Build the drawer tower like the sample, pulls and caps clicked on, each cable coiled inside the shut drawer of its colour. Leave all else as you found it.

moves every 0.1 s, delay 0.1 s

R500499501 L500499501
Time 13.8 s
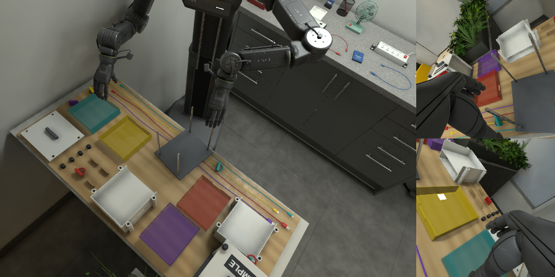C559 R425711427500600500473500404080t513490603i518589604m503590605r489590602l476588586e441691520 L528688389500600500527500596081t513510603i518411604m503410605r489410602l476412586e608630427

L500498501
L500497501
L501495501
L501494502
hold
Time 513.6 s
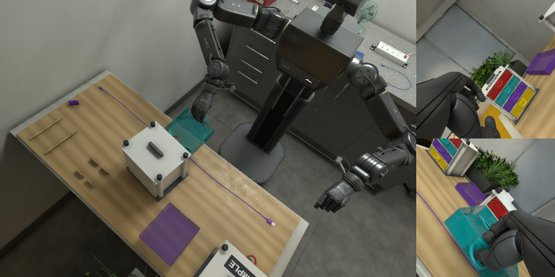C559 R520707396491599486458484411004t515530604i517548606m504546604r490543601l476544592e515645493 L614688305466586462575549544016t514480590i514441592m506464562r492466555l482468550e711680364

hold
hold
hold
R500499501499500501500
R500500501498500502500t497530485m499491495
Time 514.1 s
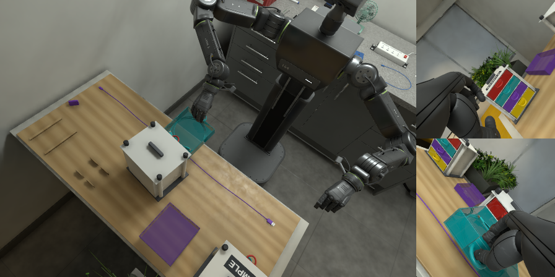C559 R521707396490598485458482411004t515530604i517548606m505546604r490543601l476544592e515645493 L614688305466586462575549544016t514480590i514441592m506464562r492466555l482468550e711680364

R500501500498500503500
R500502500497500503500
R499504499496500504500m501489494
R499506499495500505500
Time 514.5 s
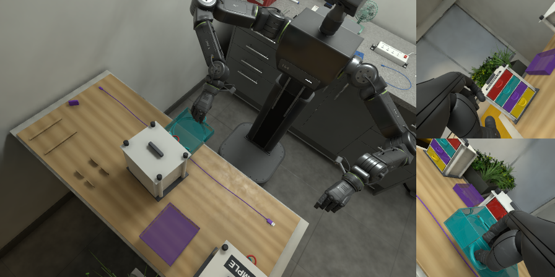C559 R520708395488598483459479411004t514530604i516548606m502546604r490543601l476544592e515646493 L614688305466586462575549544016t514481590i514441592m506464562r492466555l482468550e711680364

R498507499495500505500
R499507500495500505500m503488493
R499507500495500505500
R499506500495500504500
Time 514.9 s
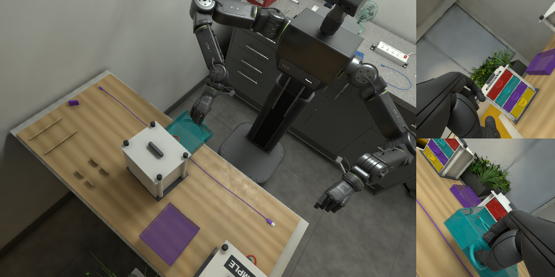C559 R519711394483596478460473413004t514530604i516547606m504545604r490543601l476544592e514649493 L614688305466586462575549544016t514480590i514441592m506464562r492466555l482468550e711680364

R499503500496500503500m499492495
R500502500t496531485m498493496
hold
R501500501499500501500m499491494
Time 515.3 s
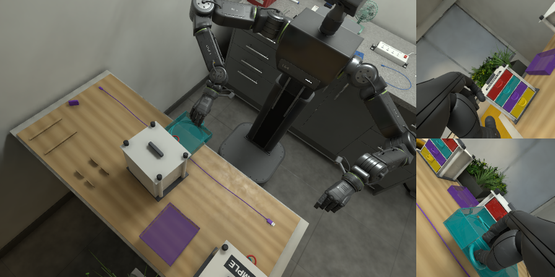C559 R519713394480595475460469414004t515530604i517547606m504546604r490543601l476544592e514652493 L614688305466586462575549544016t514480590i514441592m506464562r492466555l482468550e711680364

R500499501
hold
Rm501490493
hold
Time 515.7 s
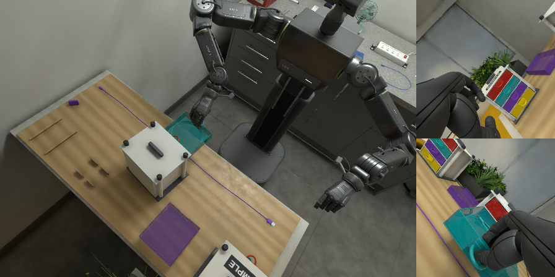C559 R519713394480595474460468414004t514530604i516547606m503545604r490543601l476544592e514652493 L614688305466586462575549544016t514481590i514441592m506464562r492466555l482468550e711680364

R500499500
R498501498
R495503495
R492504492
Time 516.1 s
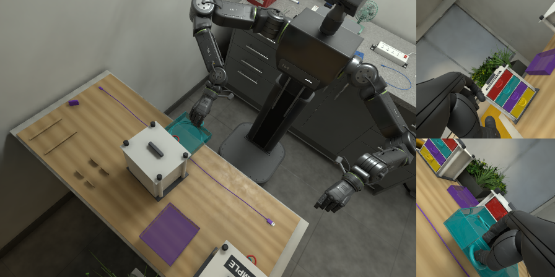C559 R518714393480595474460468414004t514530604i516547606m503545604r490543601l476544592e514653492 L614688305466586462575549544016t514481590i514441592m506464562r492466555l482468550e711680364

R488505488
R485504484e501499482
R482503482
R482500481
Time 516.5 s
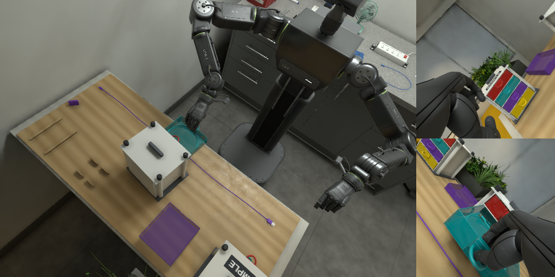C559 R514716388480595474460468414004t514529604i516547606m503545603r490543601l476544592e514653489 L614688305466586462575549544016t514480590i514441592m506464562r492466555l482468550e711681364

R484499484
R487498488
R492498493
R497499497500500500500t498524490i500480490m501493496r500497499
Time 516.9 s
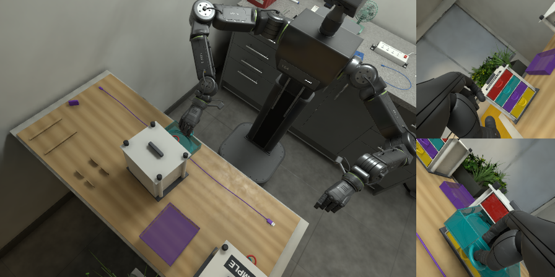C559 R508716382480595474460468414004t514529604i516547606m503545603r490542601l476544592e514652484 L614688305466586462575549544016t514480590i514441592m506464562r492466555l482468550e711681364

R499499500t498508498i500493498m500497499r500499500
Rt500499500i500501500m500501500r500501500l500501500
Rt500499500i500501500r500502500l500502500
Rt500499499i500502499m500502499r500502499l500503500
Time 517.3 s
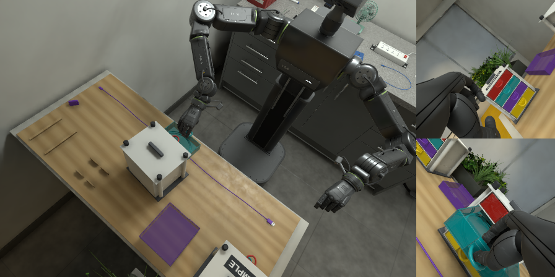C559 R507716382480595475460469414007t515528605i516549606m503546604r490543602l476544592e514652482 L614688305466586462575549544016t514480590i514441592m506464562r492466555l482468550e711681364

Rt499498499i500502499m500502499r500503500l500503500
Rt499496499i500505499m500505500r500506500l500505500
Rt498497500m500505501r500508501l500507500
Ri501503501m500504502
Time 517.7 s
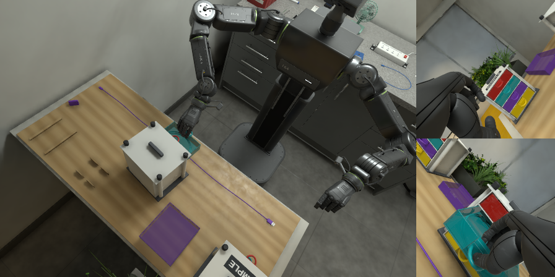C559 R507716382480595475460468414014t514525604i516552605m503550603r490548601l476549592e514652483 L614688305466586462575549544016t514481590i514441592m506464562r492466555l482468550e711681364

R501497501t499500500i501500500r500504501l500506500
R501493502t499501500m500501501
R503489504499502501500
R505487507498504501500
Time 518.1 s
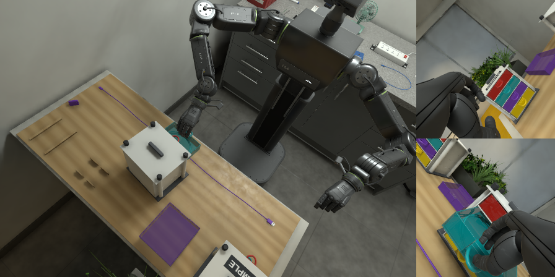C559 R508714382480595475460468414016t513524604i517553605m503553605r490553602l476556592e514652483 L614688305466586462575549544016t514481590i514441592m506464562r492466555l482468550e711681364

R511489513495507501500
R516493519492510501500
R521499525490514502500e498514513
R523503528488516503500e499517508
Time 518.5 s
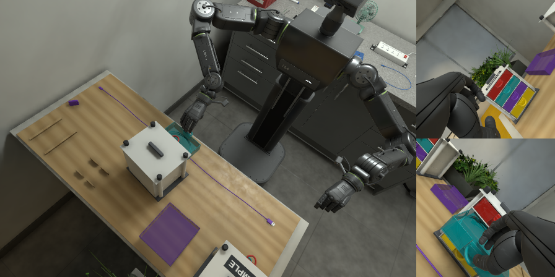C559 R511711386476593471453462420016t512525604i517553605m503553605r490553602l476556592e514653487 L614688305466586462575549544016t514480590i514441592m506464562r492466555l482468550e711681364

R522505525489515503500e499515504
R519505520491512503500
R512503513494508502500
R507502508
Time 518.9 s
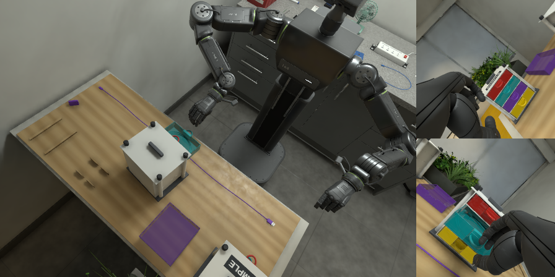C559 R518713394467588464442452435016t512525604i517553605m503553605r490553602l476556592e514658489 L614688305466586462575549544016t514480590i514441592m506464562r492466555l482468550e711681364

hold
hold
R501500502
hold
hold
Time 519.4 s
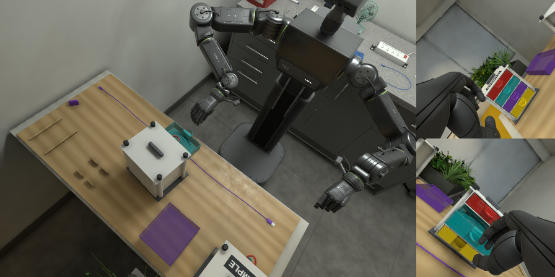C559 R519713396466587464441450437016t512525604i517553605m503553605r490553602l476556592e514660489 L614688305466586462575549544016t514481590i514441592m506464562r492466555l482468550e711681364

R500502501
R500506500
R498512499
R497515497
R493516493
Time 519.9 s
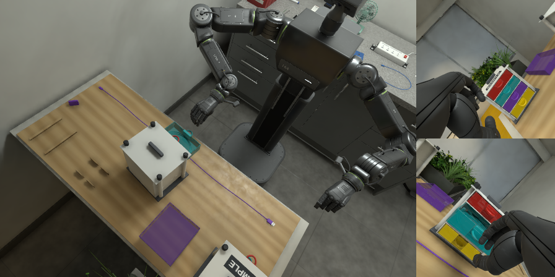C559 R519715395466587464441450437016t512525604i517553605m503553605r490553602l476556592e514661489 L614688305466586462575549544016t514480590i514441592m506464562r492466555l482468550e711681364

R488514489
R484509484e501501487
R480504480e502499483
R478500478e502498483
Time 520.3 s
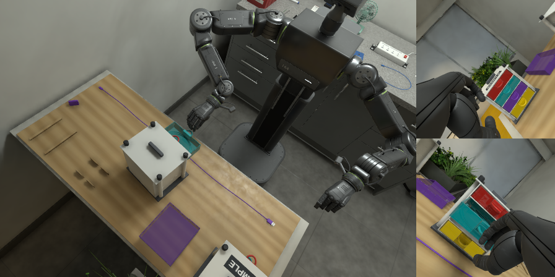C559 R514721391466587464441450437016t512525604i517553605m503553605r490553602l476556592e514663484 L614688305466586462575549544016t514480590i514441592m506464562r492466555l482468550e711680364

R477499477m500501500e502500484
R478499478e502500485
R479500480m500501500e503501483
R482500483e503501484
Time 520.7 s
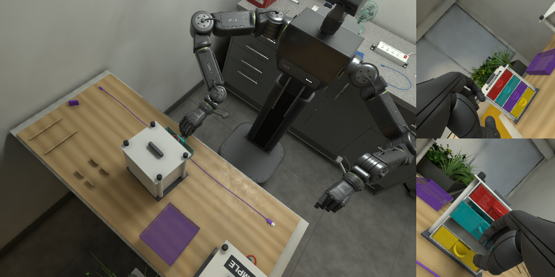C559 R507720382466587464441450437016t512525604i517553605m503553605r490553602l476556592e515662479 L614688305466586462575549544016t514480590i514441592m506464562r492466555l482468550e711680364

R486500486e502499488
R490500490
R493499493
Rm500501501
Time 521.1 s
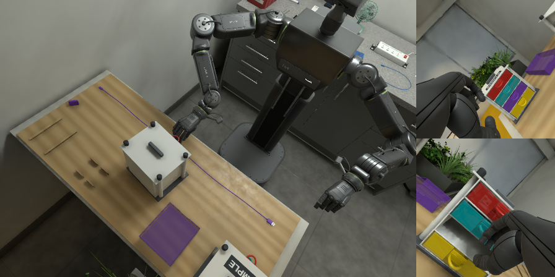C559 R502721377466587464441450437016t512525604i517553605m503553605r490553602l476556592e516662476 L614688305466586462575549544016t514481590i514441592m506464562r492466555l482468550e711681364

R497500498m500501501
hold
Ri500501501m500504502
hold
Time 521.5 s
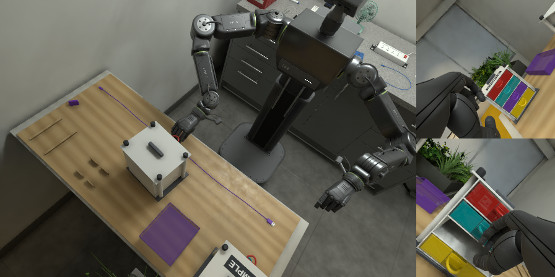C559 R501720376466587463441450437014t512525604i517552605m503551604r490553602l476556592e516662475 L614687305466586462575549544016t514481590i514441592m506464562r492466555l482468550e711681364

Ri500502501m500505502
Ri500503501m500506502
hold
R501501502m500507501 L501500504501501499500
R504500505 L502500509502502498500
R510499511500500500500 L505501518504505496500
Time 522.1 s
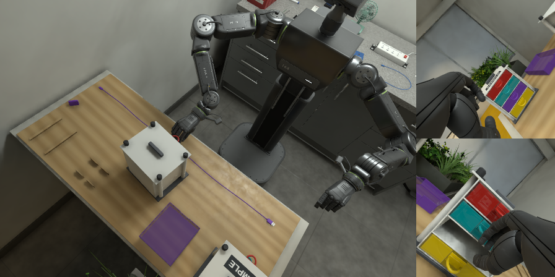C559 R501720377466587463441450437016t512525604i517554606m503553605r490553602l476556592e516662475 L614688306466586463576549544016t514481590i514441592m506464562r492466555l482468550e711681364

R515498519i500500499m500505501 L507501526506507495500
R516497529501499500500i500499499m500499500 L509501532508508493500
R512497537504498500500m500496499e496493528 L509501533508508493500
R497500543507495500500e496489538 L507501527507507494500
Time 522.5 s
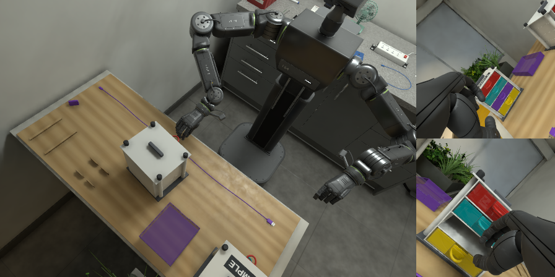C559 R506720383466587464441450436018t512525604i517554605m503557606r490553602l476556592e515663480 L617689314469591472582540541016t514481590i514441592m506464562r492466555l482468550e715677365

R481502548510493501500e498488544 L505501518504505496500
R464505551513491502500m500499500e500487550 L502501510
R455506553515490502500 L501500505501501499500
R450507554516489503500e505494548
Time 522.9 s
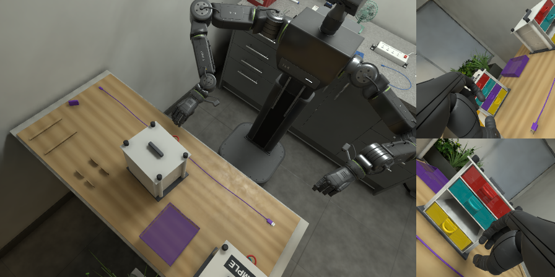C559 R498721400467590472448458425016t512525604i517554605m503554605r490553602l476556592e514659495 L618689320472593478586535538016t514481590i514441592m506464562r492466555l482468550e718673366

R448507554516488504500e507500544
R448506553516487506500e508502538
R449506553516487507500e507501530
R453505549514488507500e506500522
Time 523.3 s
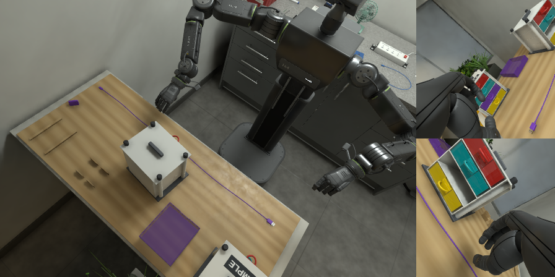C559 R477724421465593487464474410016t512524604i517554605m503554605r490553602l476556592e517657514 L618689321472594478586534538016t514481590i514441592m506464562r492466555l482468550e718673366

R459504543512489506500e505501516
R470503532509491505500e502501510
R480501521506494504500e502501504
R490500511504497503500
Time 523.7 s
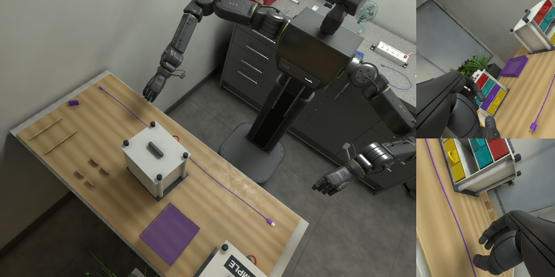C559 R465726433460592493475482405016t512524604i517554605m503554605r490553602l476556592e518658519 L618689321472594478586534538016t514481590i514441592m506464562r492466555l482468550e717673366

R496500505
hold
hold
hold
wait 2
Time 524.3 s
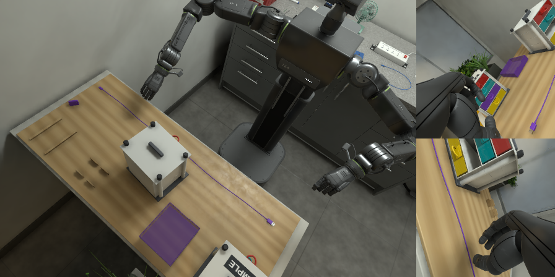C559 R463726435459591495477484404016t512524604i517554605m503554605r490553602l476556592e518658519 L618689321472594478586534538016t514481590i514441592m506464562r492466555l482468550e717673366

R502499500 L502500500
hold
L502499500
L502499500
hold
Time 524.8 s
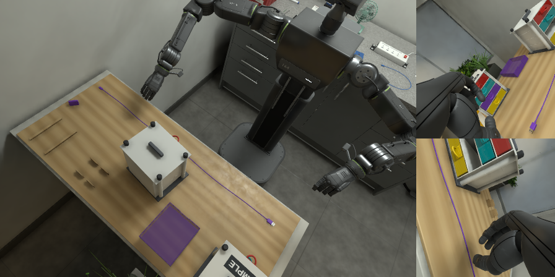C559 R464726435459591495477484404016t512524604i517554605m503554605r490553602l476556592e518658519 L618689320472594478586534538016t514481590i514441592m506464562r492466555l482468550e718673366

hold
hold
B505496500
B515489500
B526482500
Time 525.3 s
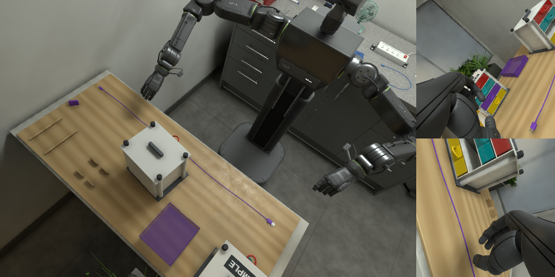C559 R463725435458591495477484404016t512524604i517554605m503554605r490553602l476556592e518658519 L618689320472594478586534538016t514481590i514441592m506464562r492466555l482468550e717673366

B534476499
B541470498
B547466499
B551464499
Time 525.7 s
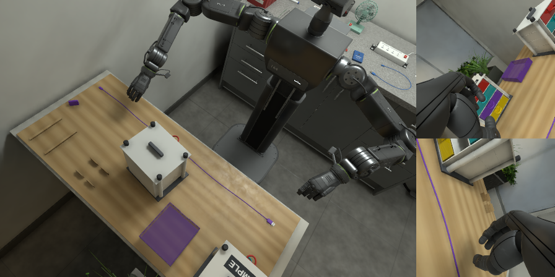C559 R446726430459591495477484404016t512524604i517554605m503554605r490553602l476556592e501658514 L601689315472594478586534538016t514481590i514441592m506464562r492466555l482468550e700673361

B552463499
B550464498
B546467499
B541471499
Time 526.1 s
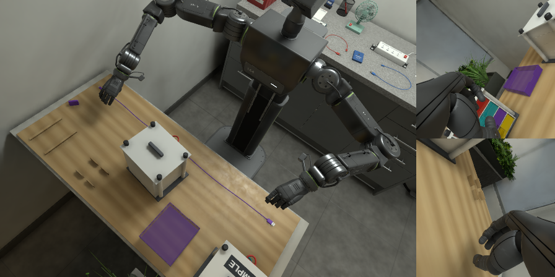C559 R419726423459591495477484404016t512524604i517554605m503554605r490553602l476556592e475658507 L573689308472594478586534538016t514481590i514441592m506464562r492466555l482468550e673673353

B534476499
B525482499
B514489500
hold
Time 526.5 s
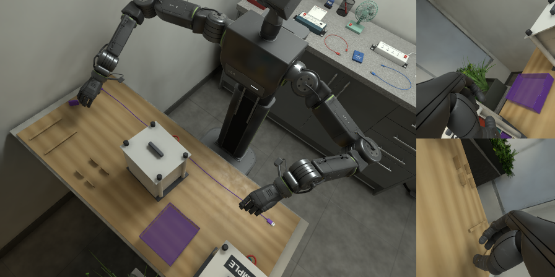C559 R401726419459591495476484404016t512524604i517554605m503554605r490553602l476556592e457658503 L554689303473594478586534537016t514481590i514441592m506464562r492466555l482468550e655673348

hold
hold
hold
L497501499
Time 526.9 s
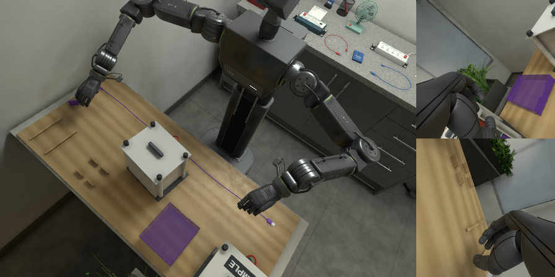C559 R401725419458591495477484404016t512524604i517554605m503554605r490553602l476556592e456658503 L555689303472593478586535537016t514481590i514441592m506464562r492466555l482468550e654673348

hold
hold
hold
hold
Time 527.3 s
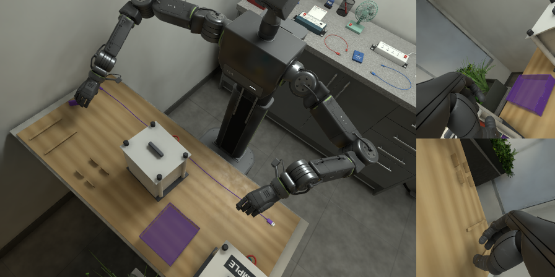C559 R400726418459591495476484404016t512524604i517554605m503554605r490553602l476556592e456658502 L553689302472594478586534537016t514481590i514441592m506464562r492466555l482468550e654673348

hold
hold
hold
hold
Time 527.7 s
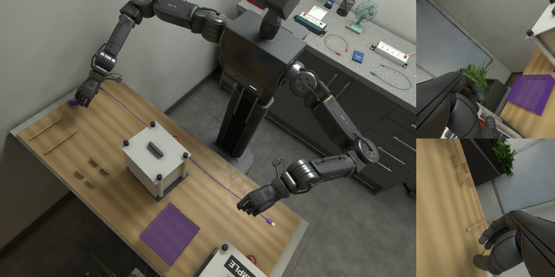C559 R400726418459591495477484404016t512524604i517554605m503554605r490553602l476556592e456658502 L554689303472594478586534537016t514481590i514441592m506464562r492466555l482468550e654673348

Rt500499501i500503501m500501500
Rt500490502i501513502m500508501r500495496l501498499
Rt500477502i502523502m501520503r501483483l504486493
Rt500470499i502526499m502529501r502481468l506477479
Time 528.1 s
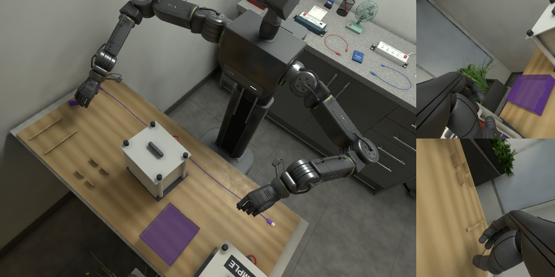C559 R400726418459591495477484404028t512519606i518562607m503558606r490550600l477554592e456658502 L554689303472594478586534537016t514481590i514441592m506464562r492466555l482468550e654673348

Rt500475497i502522497m502527499r501487462l505480464
Rl501491467
Rr500500486l500500480
Ri500502499m500503499l500501495
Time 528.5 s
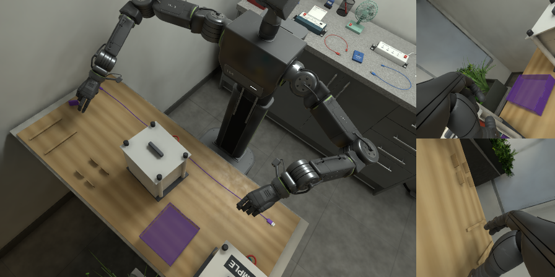C559 R400726418459591495477484404080t512492604i520587605m505587606r491533561l482531557e456658502 L554689303472594478586534537016t514481590i514441592m506464562r492466555l482468550e654673348

Rt500504501i500499500m500500499r500501497l500501498
R498500502501499500500t500510501i500494501m500494500
R494501505502498500500t500513501i500490500m500488500
R485504510504496499500t500512500i500492499m500488500e497499493
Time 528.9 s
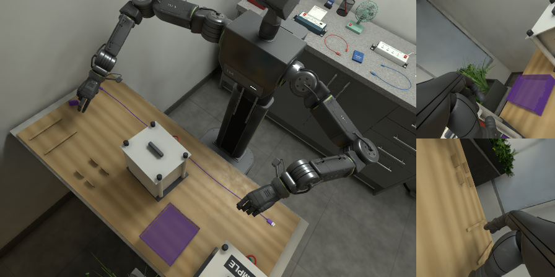C559 R400726419459591495477485404074t512497605i520582607m505586605r491534556l482533551e455657502 L554689303472594478586534537016t514481590i514441592m506464562r492466555l482468550e654673348

R475506516507495498500t500510500m500488500e496502489
R465508521509493498500t500511500i500493499m500488500e495508485 Le499502500
R460509524510491498500t500513500i500489500m500488500
R461510524509490499500t500512500i500487500m500488500
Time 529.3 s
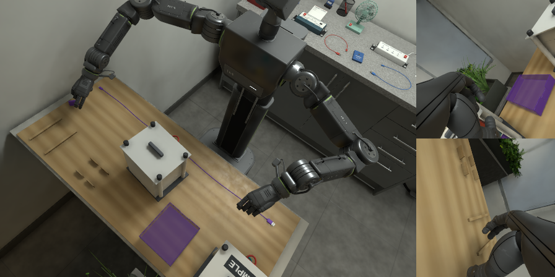C559 R390728424461592501483494402047t512511605i520572605m505570605r491534556l482533550e454659497 L554689303472594478586534537016t514481590i514441592m506464562r492466555l482468550e653673348

R466509520508491499500t500509500i500488500m500489500
R476506515506493500500t500503500i500495500m500495500
R485503510504496500500t500503500i500495500m500496500
Rt501505499m500497499
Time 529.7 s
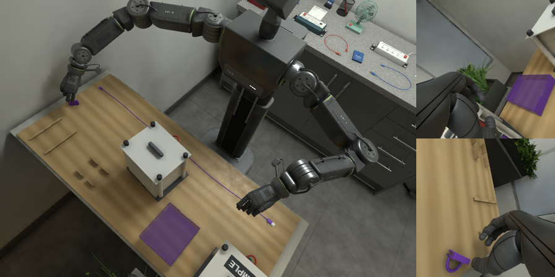C559 R378732431462592505493503400026t512520605i520560605m505559605r491534556l482533550e452664490 L554689303472594478586534537016t514481590i514441592m506464562r492466555l482468550e653673348

Rt500501500i500499500m500499500
Ri500499500
Ri500499500
hold
hold
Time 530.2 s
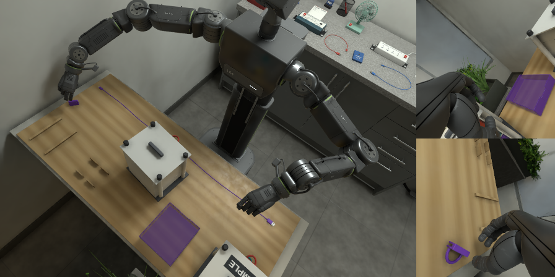C559 R377732432462592506494504400022t512522605i520557605m505557605r491534556l482533550e452665489 L554689303472594478586534537016t514481590i514441592m506464562r492466555l482468550e654673348

R500502501501500501500
R499506502
R499514503502499501500
R498520503502499502500
R498524502
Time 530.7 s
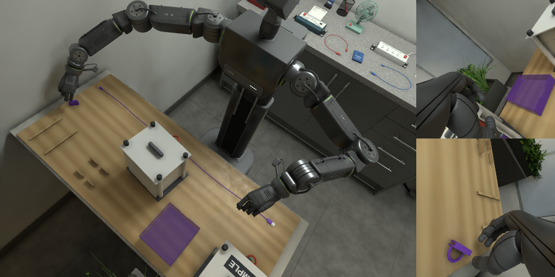C559 R376734432461592507494505400022t512522605i520557605m505557605r491534556l482533550e452666488 L554689303472594478586534537016t514481590i514441592m506464562r492466555l482468550e653673348

R499524500501500502500
R500519499
R501512499
R501506500
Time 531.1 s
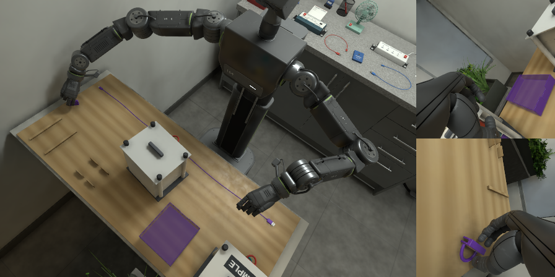C559 R376743432459591509495507400022t512522605i520557605m505557605r491534556l482533550e452672484 L554689303472594478586534537016t514481590i514441592m506464562r492466555l482468550e654673348

hold
hold
Rt500502500i500499500m500499500
Rt500506500i500495500m500495500
Rt500506500
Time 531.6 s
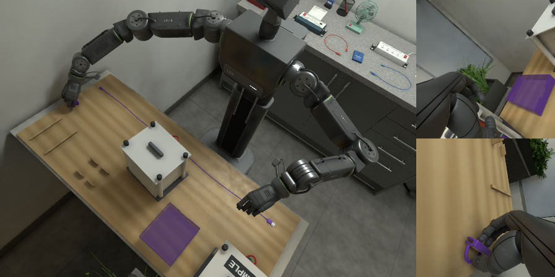C559 R376744432459591509494507400021t512523605i520556605m505557605r491534556l482533550e453672483 L554689303472594478586534537016t514481590i514441592m506464562r492466555l482468550e654673348

Rt500506500i500495500m500495500
Rt500502499i500499499m500499499
Rt501512496i499494498m500494498r500500499l501500499
Rt502522491i498489496m499489495r500500497l501500498
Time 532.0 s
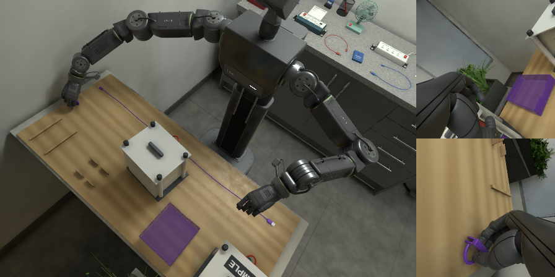C559 R376744432459591509494507400010t513529604i520551605m505552605r491534556l482533550e453672483 L554689303472594478586534537016t514481590i514441592m506464562r492466555l482468550e654673348

Rt504529485i498485494m499485493
Rt504528485i498484494m499485493l501500498
Rt504526486i497485494m500487493r500500498l501500498
Rt503524488i496487495m500487494r500500498
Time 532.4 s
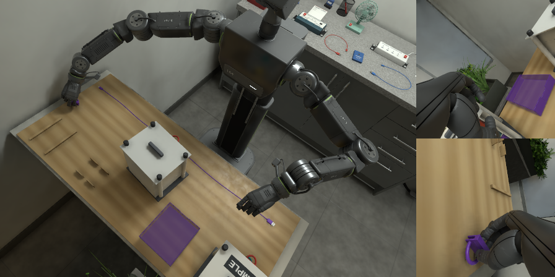C559 R376744432459591509494507400004t513533603i521549605m504550605r491534553l482533548e453672483 L554689303472594478586534537016t514481590i514441592m506464562r492466555l482468550e654673348

Rt502521490i497489495m500489494r500500498l500500498
Rt502517493i499490496m499491496r500500498l500500498
Rt501514495i500491497m500493497r500500498
Rt501512496i499492497r500500498l500500498
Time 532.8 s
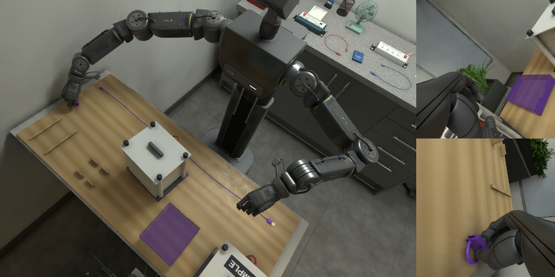C559 R376744432459591509494507400004t513533603i519550605m505550605r492534551l482533546e453672483 L554689303472594478586534537016t514481590i514441592m506464562r492466555l482468550e654673348

R502497500t501511496m500494497r500501498
R503494499t501510496i499494498m500495497l500501498
R504488499r500501499
R504484498r500501499
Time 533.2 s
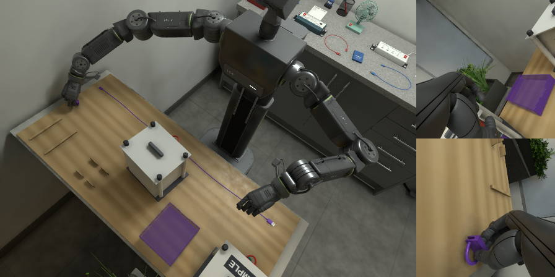C559 R376744432459591509494507400005t513531604i519549605m505550605r492534548l482534544e453672484 L554689303472594478586534537016t514481590i514441592m506464562r492466555l482468550e654673348

R505482498t501514495i499492497m499493497l500501499e497487505
R504484498t501517494i499491497m499492497e498487503
R503488499t501517493r500501499
R502493500
